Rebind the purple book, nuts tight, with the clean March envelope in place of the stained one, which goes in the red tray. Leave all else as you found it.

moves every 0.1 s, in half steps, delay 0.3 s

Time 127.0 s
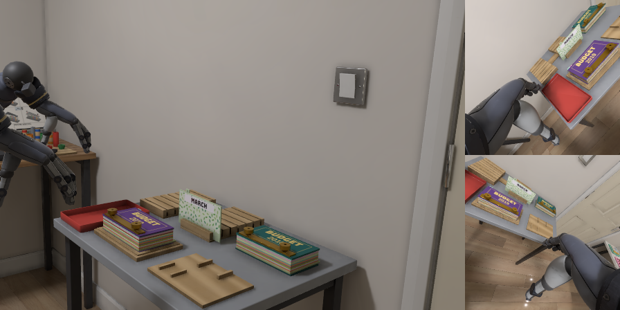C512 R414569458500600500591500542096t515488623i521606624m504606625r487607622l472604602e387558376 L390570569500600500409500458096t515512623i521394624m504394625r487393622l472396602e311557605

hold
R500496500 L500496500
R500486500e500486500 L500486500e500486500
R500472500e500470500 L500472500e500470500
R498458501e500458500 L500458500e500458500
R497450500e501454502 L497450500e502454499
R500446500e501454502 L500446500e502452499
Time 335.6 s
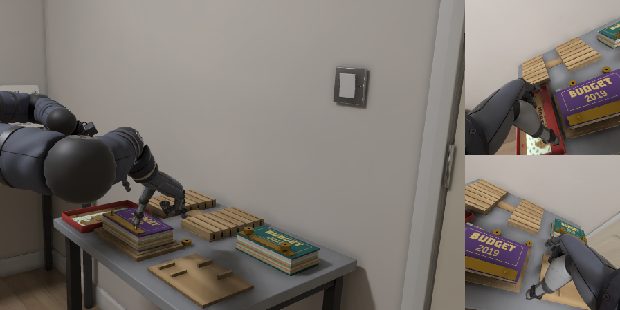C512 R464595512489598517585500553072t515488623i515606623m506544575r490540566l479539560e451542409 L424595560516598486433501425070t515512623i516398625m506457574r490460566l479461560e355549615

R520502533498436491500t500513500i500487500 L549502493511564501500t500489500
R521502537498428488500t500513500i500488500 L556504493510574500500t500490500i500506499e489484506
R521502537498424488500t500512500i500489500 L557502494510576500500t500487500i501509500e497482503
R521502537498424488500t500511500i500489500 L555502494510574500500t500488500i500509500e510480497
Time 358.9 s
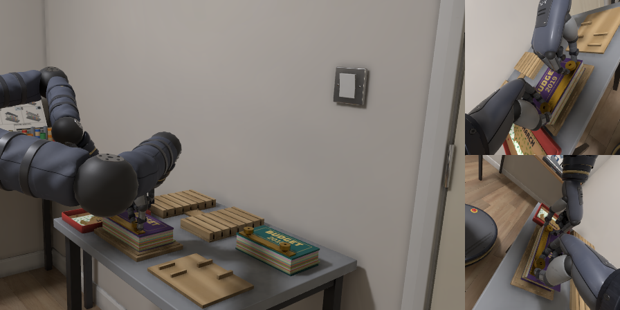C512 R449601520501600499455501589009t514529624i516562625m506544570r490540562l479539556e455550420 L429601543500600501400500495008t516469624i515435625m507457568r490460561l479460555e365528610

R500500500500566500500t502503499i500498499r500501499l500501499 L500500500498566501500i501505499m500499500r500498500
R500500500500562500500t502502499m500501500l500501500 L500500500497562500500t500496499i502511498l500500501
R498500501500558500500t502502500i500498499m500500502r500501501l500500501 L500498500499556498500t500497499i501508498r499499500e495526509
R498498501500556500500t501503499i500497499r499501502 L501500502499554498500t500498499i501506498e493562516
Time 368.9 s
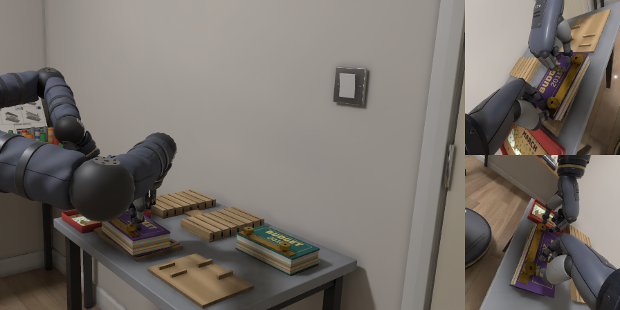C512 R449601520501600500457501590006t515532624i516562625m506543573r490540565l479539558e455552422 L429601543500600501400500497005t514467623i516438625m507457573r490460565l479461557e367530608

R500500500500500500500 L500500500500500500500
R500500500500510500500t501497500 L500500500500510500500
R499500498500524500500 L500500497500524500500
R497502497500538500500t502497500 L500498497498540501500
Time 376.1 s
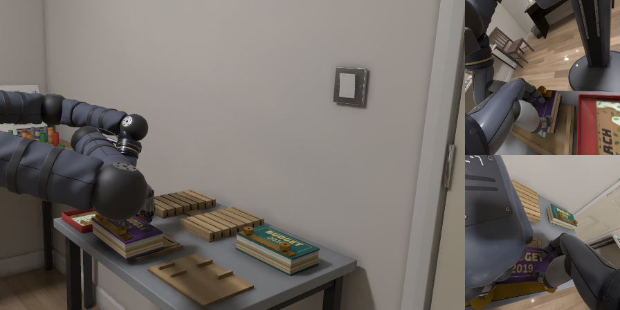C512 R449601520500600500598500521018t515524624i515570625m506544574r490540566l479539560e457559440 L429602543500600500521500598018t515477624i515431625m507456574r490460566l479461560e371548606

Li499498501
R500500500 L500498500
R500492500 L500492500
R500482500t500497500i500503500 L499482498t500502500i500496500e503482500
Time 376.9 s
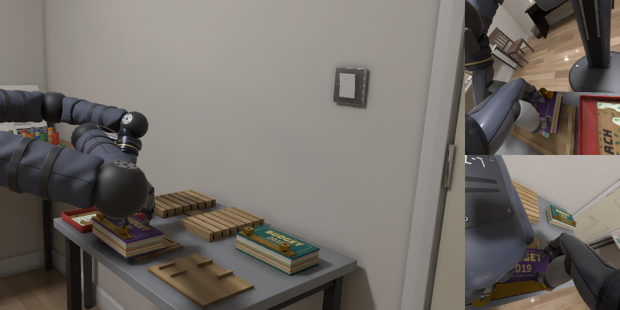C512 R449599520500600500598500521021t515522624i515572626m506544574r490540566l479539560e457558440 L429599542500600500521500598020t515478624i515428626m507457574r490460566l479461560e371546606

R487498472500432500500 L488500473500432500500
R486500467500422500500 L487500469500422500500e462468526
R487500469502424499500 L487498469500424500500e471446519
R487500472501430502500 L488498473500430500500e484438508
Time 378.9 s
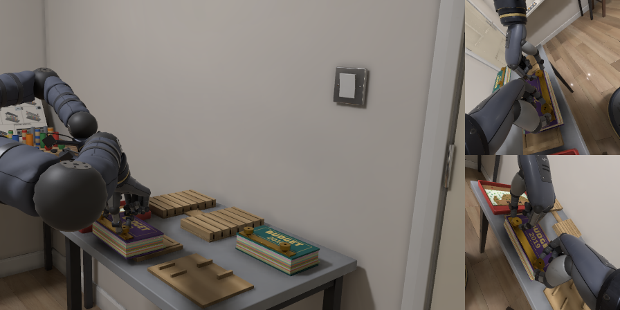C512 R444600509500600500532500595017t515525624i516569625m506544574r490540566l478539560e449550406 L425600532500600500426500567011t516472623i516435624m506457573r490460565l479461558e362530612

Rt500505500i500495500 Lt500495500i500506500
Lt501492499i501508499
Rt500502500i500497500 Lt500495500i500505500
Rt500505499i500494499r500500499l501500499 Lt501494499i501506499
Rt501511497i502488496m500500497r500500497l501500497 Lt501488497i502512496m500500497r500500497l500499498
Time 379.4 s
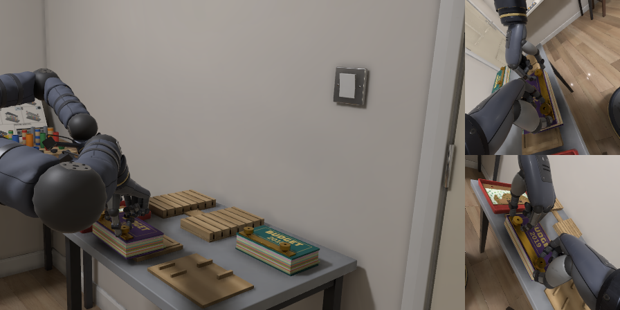C512 R444601509500600500532500595015t515526624i515568626m506543574r490540566l478539560e449551406 L425600532500600500426500567015t515475625i515433626m507457574r490460566l479461559e362531612

Rt502518495i503481494 Lt501484495i502516494l501500497
Rt502518495i503482494m500500497r500500497l501500497 Lt500490497i501510497m500500497r500500497l501499497
Rm500500497r500500497l501500497 Lt500492498i501508498m500500497r500500497l501499498
Rt501518494i502482494m500500497r500500497 Li501507498m500500497r500500497l500500498
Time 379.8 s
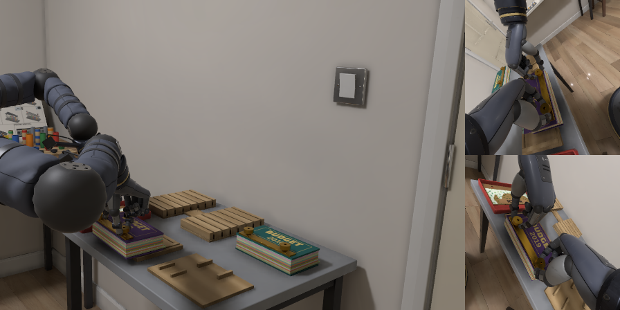C512 R444601509500600500532500595010t516530624i516565625m506544572r490540564l479539558e449551406 L425600532500600500426500567009t515471624i516437625m507456572r490460565l478460558e362531612

Rm500500497r500500497l500500498 Lt500493498i501507498m500500497r500500497l500500498
Rm500500497r500500497l500500498 Lt500495499i501505499m500500497r500500497l500500498
R501500504t502516495i503483495m500500497l500500498 L500500503t500497499i500503499m500500497r500499498l500499498
R502500512 L500500510t500498499i500502499m500500499
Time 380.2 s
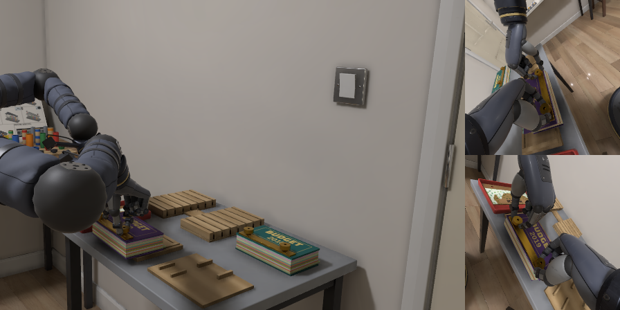C512 R444601509500600500532500595008t515531624i515564625m506544568r490540560l479539555e449551406 L425600532500600500426500567009t515471624i515437625m507456568r491460561l479460555e362531612

R502500519500498500500t501515495i502485495m500500497r500501498l500501499 L501500517t500499500i500501500m500500501r499499501l500500501
R504500520t501512496i502488496m500501498l500501499 L502500522500498500500t500496499i501503499m500500502r499499502
R504500520500498500500t501509498i501491498m500501498 L504500520t500490498i501509498
R502500519t501508498i501493498r499501499l500501499 L502500519500498500500t501485496i503516495m500499500r500499499l500500499
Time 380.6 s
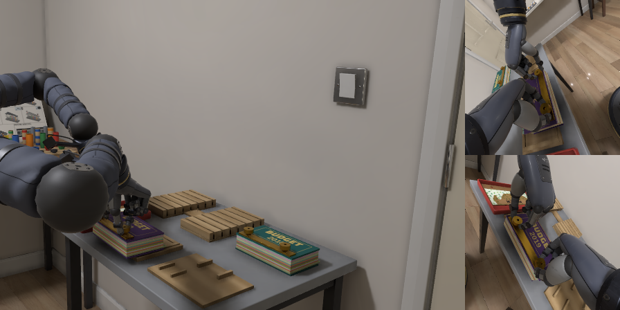C512 R444601511500600500531500595009t515530624i515564625m506544565r491540558l479539553e450551408 L425600534500600500426500567011t515472624i515436625m507456566r490459559l479459553e361531612

R504500517t501512497i501490497 L501498517t501483495i503517494m500499498r500499498l500499498
R505500519500498500500t501511497i501491497r499501499l500501499 L504500517500498500500t501486496i502515495m500500497r500499497
R507500518i501492498r500502499 L506500516t500489497i501512496m500500497l500499498
R507500515l500501500 L506500513t500490497i501510497r500499498
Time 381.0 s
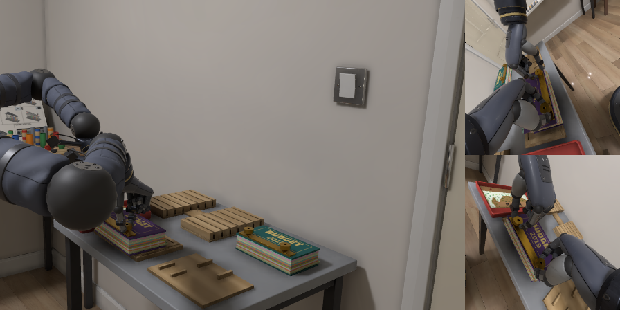C512 R445601515500600500530500595010t515529624i515564625m506545563r490541557l478541551e451552412 L426600538500600500425500566008t516470624i516437625m507456567r490458559l478459553e359531614

R510500512t501514496i502489496 L507500512t500492498i501508498m500499498
R510500510i502488496 L509500511t500494498i501507498
R510500510t502512497 L510500510t501495499i501506499
R510500510t502516495i503484495 L510500510t501496499i501505499m500500501
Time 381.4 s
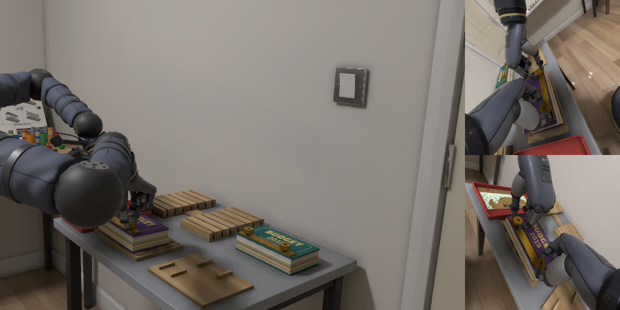C512 R446601518500600500529500596009t515530624i515564625m506545563r490543556l478542551e453552415 L427601541500600500424500565009t515470624i515437625m507455563r490457557l478458551e357531614

R508502506t502517494i503483494 L508500506t500495499r500500501
R503504503t502518494i503482494 L503504503t500496499m500501502l501501501
L499506498t499497499i500503499m500501502r500501501
R497504500 Lt499498499i500502499m499501503r500501502l501501502
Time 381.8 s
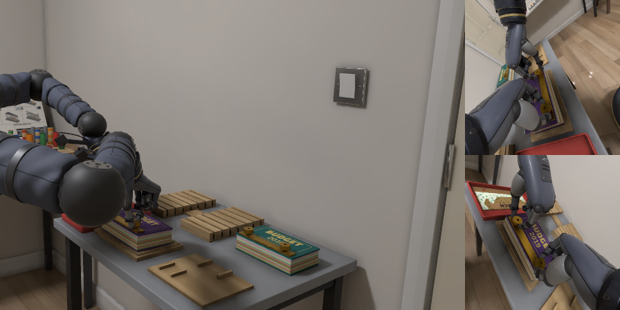C512 R449601520500600500529500596009t515531624i516564625m506545563r490543556l478542551e453552417 L429601543500600500424500565010t516471624i516436625m507455563r490457557l478458551e358532614

R497506500 Lt500496499i500504499r500501502
L499504498t501491498i501508498
R499504498 Lt501485496i502514496m500499500r500500499
Lt502482495i503517494m500499498r500499498l500499499
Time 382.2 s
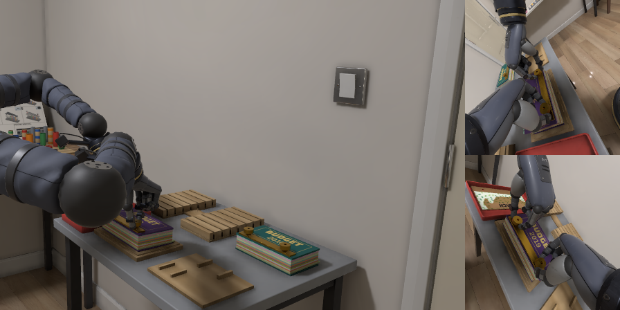C512 R448601520500600500529500596008t515531623i516564625m506545563r490543556l478542551e453553417 L429601543500600500424500565010t515471624i515436625m506456566r490458559l479459553e358532614

Lt502482495i503518494l500499498
L500502500m500499498r500499498
R500504500 L501502502t502483495i503516495
R501504502 Lt501486496i502513496m500500499
R503504503 L503502503t501489497i502510497m500500499r499500499l500500499
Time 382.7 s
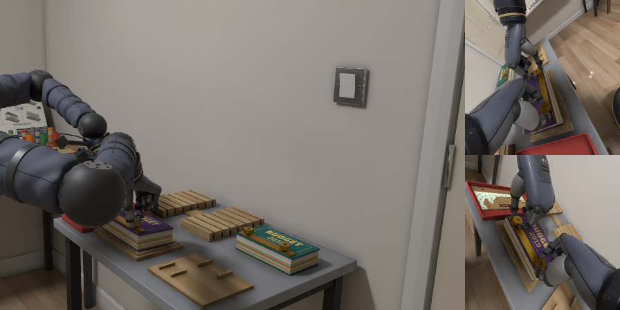C512 R448601520500600500529500596008t515531623i516564625m506545563r490543556l478542551e453553416 L429601543500600500424500565009t515470624i515437625m506456565r490458558l478459552e358532614

Lt501492498i501508498
L504502502t500494498i500506498
Lt500494499i500506499
Li501505499m500500501l501500501
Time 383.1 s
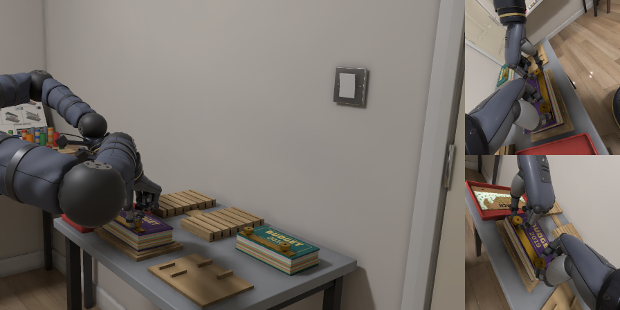C512 R449601520500600500529500596009t515530624i516563625m506545563r490543556l478542551e453553417 L429601543500600500424500565009t516470624i516437625m506455563r490457556l478459551e358532614

Lt500489498i501508498r500500501
Lt500491498
R501502502 L501500502t500493498i501505498
R501500502 L501498502t499495499i500503499
R501498502t503519494 L503496503t499497499i500502499m500501502r500500501l500501501e500492500
R503496503 Lt499495499i500505499m500501503r500501502l500501502e498492501
L503496500t500491498i501509498m500500501r500500501l500500501
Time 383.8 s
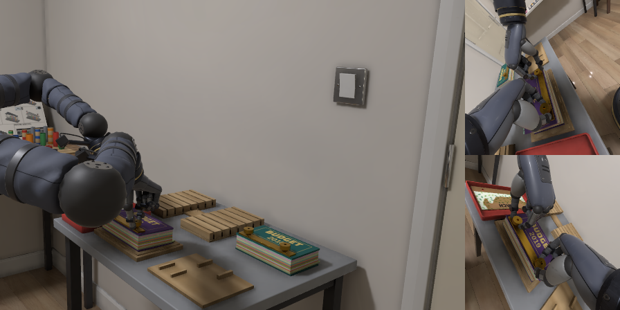C512 R449601520500600500529500596009t515530624i516563625m506545563r490543556l478542551e453553417 L429601543500600500424500565010t516471624i516437625m506455564r490457557l478459552e358532614

R501498502 L503498500t501489497i502511497m500499499r500500499l500499499
Rt503518495i502484495 Lt501490497i502509497m500499498r500499498
L501498502t500493498i501506498r500499498
R501500502 Lt499495499i500504499
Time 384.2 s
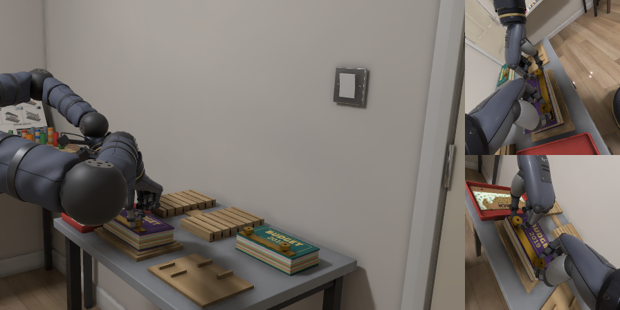C512 R449601520500600500529500596009t516531624i516564625m506545563r490543556l478542551e453552417 L430601543500600500424500565009t515471624i515437625m506456565r490458559l478459553e358531614

Rt503515496i501487496 Lt499493498i500506499m500500501r500500501
Rt503512497i501490497 Lt500489497i501510497m500501500r500501500l501500500
Rt502509497i500493498 Lt500490497i501509497m500500499
Rt502506498i500496499 Lt500494499i501505499m500500499r500500499
R500502500t502505499i500497500m500500501r500500501l501499501 L500500500t499496499i500503499m500500501r500499500
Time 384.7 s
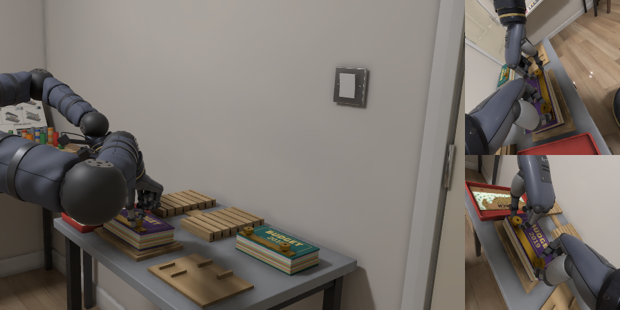C512 R449601520500600500529500596009t516530624i516564625m506545563r490543556l478542551e453552417 L430601544500600500424500565010t516471624i515437625m506455564r490457557l478458552e358531614

Rt502507498i501495499m500500502r500499502 L500502500t499495499i501504499r500500501l500501501
R500504500t502512497i502490497m500500501r500499501 Lt499496499i500503499m500500502
R498504501t501510498i501492498 L500502500m500500502r500501502l501501502
R497504500t500508498i500495499m500500499r500501499l500501499 L500504500t499495498i500504499
R497504500t501511497i501494498 L499504498t499493498i501505499
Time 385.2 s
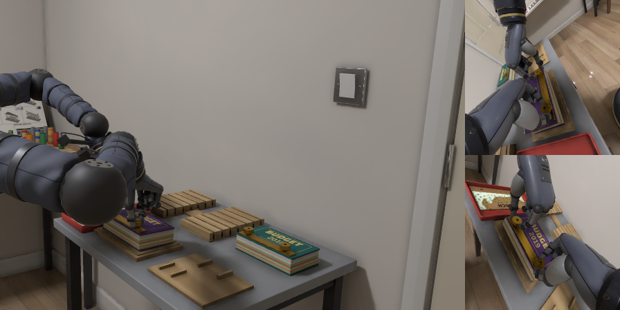C512 R449601520500600500529500596010t516529624i515564625m506544564r490543557l478541552e453552417 L430601543500600500424500565010t516471624i515437625m506456564r490457557l478459552e358531614

Rt501508498i501495499 Lt499491497i501508498m500500499r500499499l500499499
R499502498t501506498i501497499 Lt500486497i502512497r500499498
Rt501507498i500496499m500500501l500499501 L500502500t500482495i502515495m500499498l500499498
R498502501 Lt500483495r500500498
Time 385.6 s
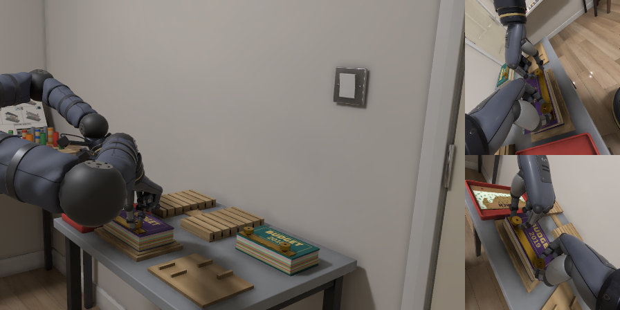C512 R449601520500600500529500596010t516529624i515563625m506544563r490543557l478542551e453553417 L430602543500600500424500565010t516471624i515437625m507456566r490458559l479460554e358532614

Rt501511497i501491497r500499501 Lt500487496i502511496m500499498
Rt502517495i503485495 Lt499490498i501508498r500499499
Rt501509498i501493498r499500500 Lt500495499i501504499m500500499
Rt500499500i500501500r500501499 Lt500499500i500501500m500500501r500500501
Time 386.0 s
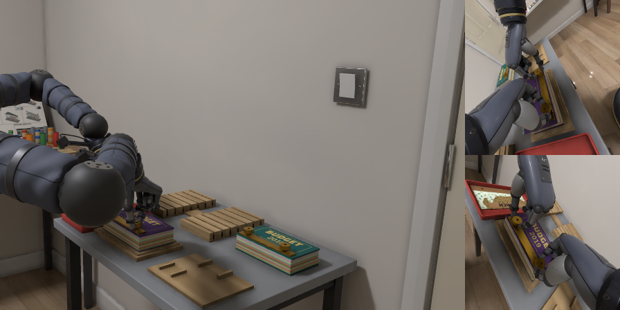C512 R449602520500600500529500596010t516530624i515564625m507544564r490543557l478541552e453553417 L430602543500600500424500565009t515471624i515438625m507455564r490457557l478459552e358532614

Rt500498500i499502500 Lt500501500i500499500
Rt500497500i500503500 Lt500502500i500498500
Rt500496500i500504500 Lt500503500i500496500
Rt500495500i500505500m500500502r500499502l500500502 Lt500506500i500493500m500501503r500501502l500501501
Rm500499505r500498503l500500503 Lt500505500m500502504r500502503
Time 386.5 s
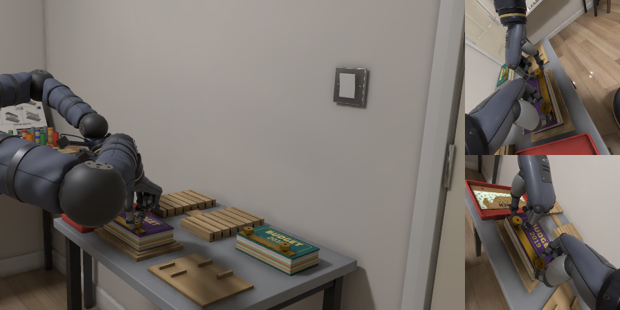C512 R449602520500600500529500596012t516528624i515565625m507544564r490543557l478541552e453553417 L430602543500600500424500565012t515473624i515436625m507455564r490457557l478458551e358532614

Ri500503500m500500506r500497504l500499503 Lt500503500m500500506r500501503l500502505
Ri500502501m500500506r500497504l500500503 Lm500500506l500500504
Rm500500505r500498503 Lm500500506r500500502l500501503
Rt499499500m500500502r500500502l501500502 Lr500500502l500500502
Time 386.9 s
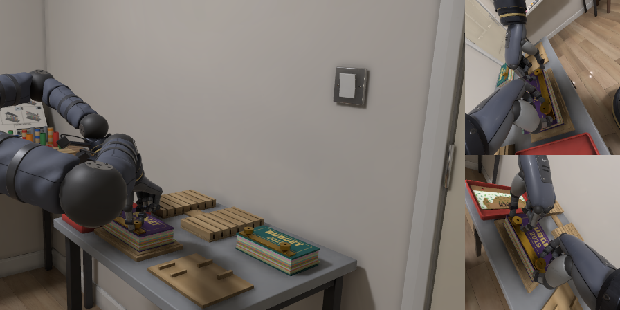C512 R449602520500600500529500596019t516523624i515571625m507544569r490541560l478541555e453553417 L430602543500600500424500565020t515478624i515429625m507456568r490459560l478460553e358532614

Rm500500502r500501504l501499503
Lr500500502l501500502
Rr500500502 Lr500500502
Rr500500501l500499501
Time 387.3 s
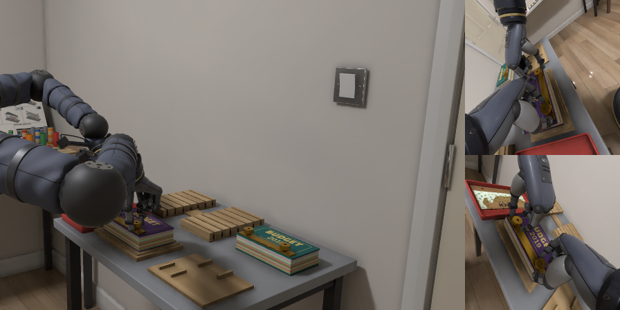C512 R449602520500600500529500596021t515522624i515572626m507544573r490539563l478540557e453553417 L430602543500600500424500565021t515478624i515429625m507456574r490459562l478460557e358532614

R499500498500488500500 L498500501500488500500r500500502l500500501
R499500498502464499500 L497500500500466500500
R502500499502444499500 L496500498500444500500r500501501
R502498499500428500500 L499498498500428500500r500501501
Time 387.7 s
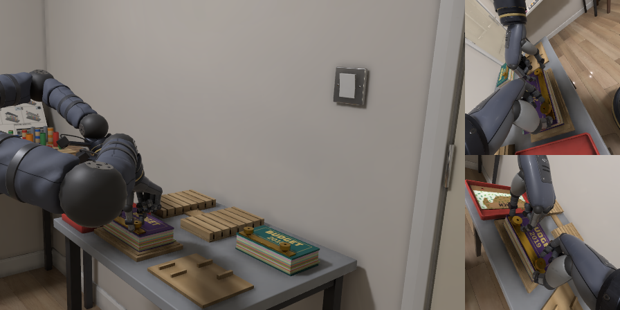C512 R449602520500600500526500597021t515522624i515572626m507544574r491540566l478539560e453553417 L430602543500600500422500563021t515478624i515429625m507456574r490459564l479461559e358532614

R500498500500418500500 L502498499500418500500
R501498502500412500500 L502498499500412500500
R500500500500408500500 L499498498500406500500
R499498498501402502500 L499500498500402500500e570518450
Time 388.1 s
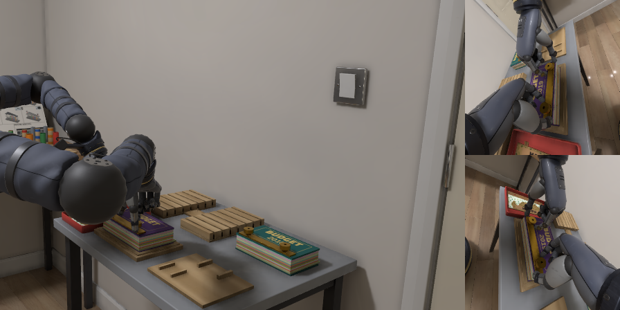C512 R449602520500600500477500597021t515522624i515572626m507544574r491540566l478539560e454551418 L429602543500600500402500519021t515478624i515429625m507456574r490460566l478461559e361535613

R497498500501400502500e516506575 L499500498500400500500
R498498501500400500500 L500500500501400502500
R501498502500402500500 L499500498501404502500
R500500500500416500500 L499502498501418502500
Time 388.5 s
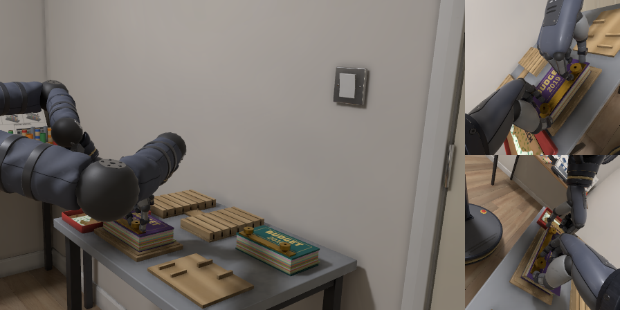C512 R449602520499600500419499559021t515522624i515572626m507544574r491540566l478539560e457554431 L429601543501600499413500450021t515478624i515429625m507456574r490460566l478461559e374539604

R500500500499436498500e502492558 L499502498501436502500e545440445
R500500500499464498500 L499500498501462502500
hold
hold
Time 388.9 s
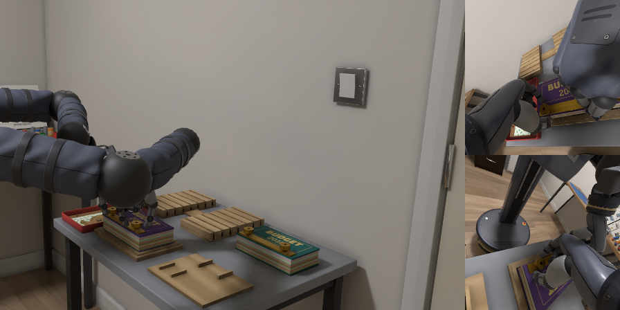C512 R449602520499600500400499502021t515522624i515572626m507544574r491540566l478539560e458554447 L429602543501600500457500410021t515478624i515429625m507456574r490460566l478461559e385539592

hold
R498500501
hold
Rt500502500i500496499 L497500500t500497500i500502500
